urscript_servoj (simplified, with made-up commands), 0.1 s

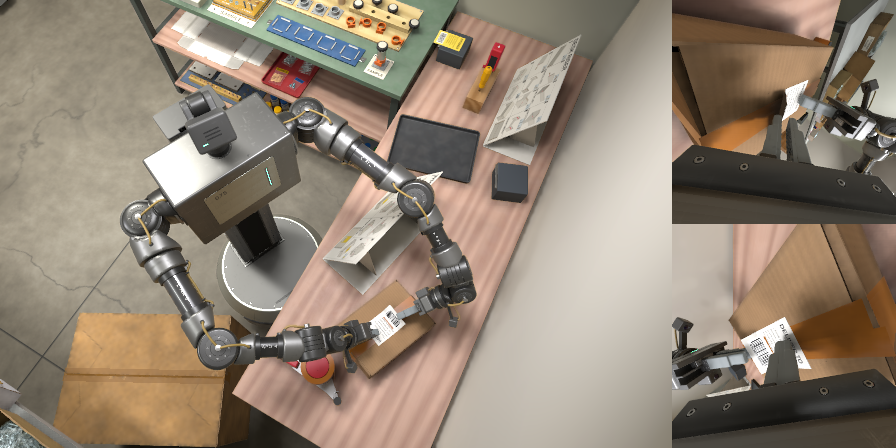R joints 79 9 -100 73 -34 0 -9, 620 87 901, 21 64 -74, -26 -69 -68, 0. L joints 83 21 -121 39 -36 76 -50, 631 187 919, -26 -80 -55, 0 -57 82, 8. Torso joints 764. Base. Camera 753 -124 2342, -32 22 -92, 60 80 -2
right: servoj([1.3808, 0.1527, -1.7435, 1.2743, -0.5901, -0.0035, -0.1506])
right: rq_move(255)
left: servoj([1.4470, 0.3673, -2.1166, 0.6835, -0.6228, 1.3256, -0.8772])
left: rq_move(235)
set_torso([0.764])
set_base([0.000, 0.000, 0.0000])

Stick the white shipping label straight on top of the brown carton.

right: servoj([1.3939, 0.1266, -1.7325, 1.2658, -0.6072, -0.0075, -0.1315])
right: rq_move(254)
left: servoj([1.4775, 0.3818, -2.1603, 0.6626, -0.6113, 1.3851, -0.8734])
left: rq_move(226)
